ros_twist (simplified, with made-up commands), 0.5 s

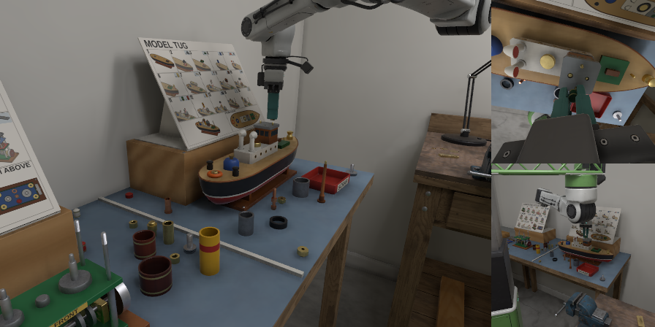R 513 415 214, 0 0 -100, 90 -43 0, 13. Base. Camera -341 766 376, 90 -29 -32, -30 -95 3

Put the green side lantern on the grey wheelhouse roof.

twist: {linear: {x: 0.008, y: -0.006, z: -0.014}, angular: {x: 0.00, y: 0.00, z: 0.00}}
gripper: {position: 0.008}
cmd_vel: {linear: {x: 0.000, y: 0.000}, angular: {z: 0.000}}
